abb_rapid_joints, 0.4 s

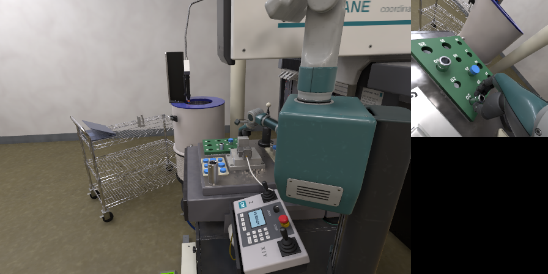R joints -5 55 33 69 39 -62 12, 389 -722 60, -2 -1 -100, 68 -73 0, 12, tips 15 34 124, 24 61 125, 6 62 124, -10 43 56, -22 41 51. Torso joints 788. Base. Camera 61 570 610, 38 -85 -36, -92 -40 -3
MoveAbsJ [-5.0,54.5,32.7,69.1,38.7,-61.6,12.1], vmax, fine, tool0;
g_MoveTo 12.3;
Set_thumb [14.6,34.2,124.0];
Set_index [23.7,60.9,124.9];
Set_middle [6.0,62.1,124.5];
Set_ring [-10.0,43.0,56.0];
Set_little [-22.0,41.5,50.8];
Set_torso [788.1];
Set_base [0.0,0.0,0.0];

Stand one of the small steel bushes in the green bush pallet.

MoveAbsJ [-4.6,53.7,31.9,68.0,38.2,-60.0,11.9], vmax, fine, tool0;
g_MoveTo 0.0;
Set_thumb [16.1,46.2,120.0];
Set_index [22.4,54.8,122.8];
Set_middle [5.8,55.3,121.7];
Set_ring [-10.2,42.5,55.8];
Set_little [-21.7,41.5,50.7];
